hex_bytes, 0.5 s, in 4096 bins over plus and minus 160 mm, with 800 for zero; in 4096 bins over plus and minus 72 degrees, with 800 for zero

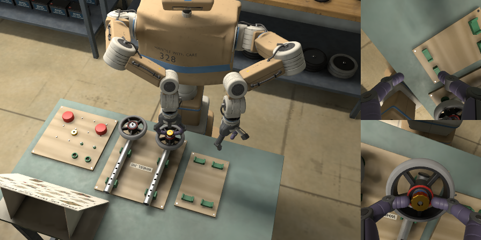R -29 1253 841, 0 100 0, 100 0 -3, 31, tips 0 -24 130, 0 23 131. L 192 1173 753, 0 100 0, -73 0 -68, 57, tips 0 37 146, 0 -36 147. Base. Camera 1344, 1 81 59, 100 -1 0

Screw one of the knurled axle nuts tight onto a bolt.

80D7F87FC8017FA18CC058008008008008008008027FB8008008008008BD800800800800800800800800800
